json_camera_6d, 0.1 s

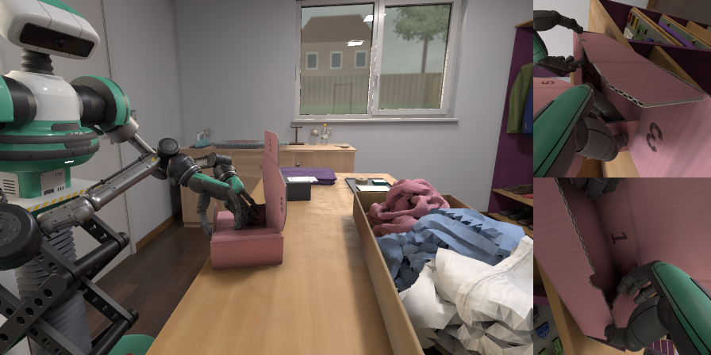R -102 118 671, 21 91 -36, 93 -8 35, 52, tips 16 16 124, 22 79 125, 2 86 125, -13 77 122, -27 79 110. L -54 127 870, 64 76 10, 11 -21 97, 0, tips 10 -40 122, 16 -53 125, 4 -52 124, -13 -50 121, -27 -50 109. Base. Camera 1131, -1 -98 -21
{"right": {"position": [-0.102, 0.118, 0.671], "rotation": [-0.286, 0.406, 0.868, 0.934, -0.084, 0.347], "gripper": 0.052, "thumb": [0.016, 0.016, 0.124], "index": [0.022, 0.079, 0.125], "middle": [0.002, 0.086, 0.125], "ring": [-0.013, 0.077, 0.122], "little": [-0.027, 0.079, 0.110]}, "left": {"position": [-0.054, 0.127, 0.870], "rotation": [-0.762, 0.609, 0.220, 0.111, -0.213, 0.971], "gripper": 0.000, "thumb": [0.010, -0.040, 0.122], "index": [0.016, -0.053, 0.125], "middle": [0.004, -0.052, 0.124], "ring": [-0.013, -0.050, 0.121], "little": [-0.027, -0.050, 0.109]}, "base": [0.000, 0.000, 0.000]}

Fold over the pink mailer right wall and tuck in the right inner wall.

{"right": {"position": [-0.102, 0.120, 0.668], "rotation": [-0.314, 0.346, 0.884, 0.936, -0.041, 0.349], "gripper": 0.051, "thumb": [0.015, 0.017, 0.124], "index": [0.022, 0.080, 0.125], "middle": [0.002, 0.087, 0.125], "ring": [-0.013, 0.078, 0.122], "little": [-0.027, 0.080, 0.110]}, "left": {"position": [-0.053, 0.144, 0.874], "rotation": [-0.778, 0.586, 0.225, 0.113, -0.223, 0.968], "gripper": 0.000, "thumb": [0.019, -0.067, 0.110], "index": [0.020, -0.037, 0.118], "middle": [0.005, -0.045, 0.121], "ring": [-0.012, -0.047, 0.119], "little": [-0.027, -0.050, 0.109]}, "base": [0.000, 0.000, 0.000]}
